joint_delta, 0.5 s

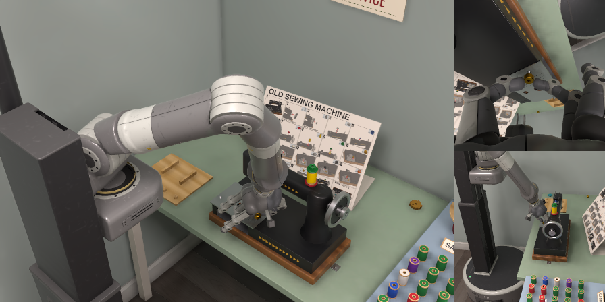R joints 74 56 38 126 -49 15 -152, 434 -161 108, 22 30 -93, -81 59 0, 14, tips 0 -20 158, 30 105 171, 0 17 160, -30 106 170. Torso joints 863. Base. Camera -517 -943 1321, 57 54 -62, 67 -74 -2

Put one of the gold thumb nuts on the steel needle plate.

R485507488495498488510486t500502499i500500500m500496498r500501500 B500500500
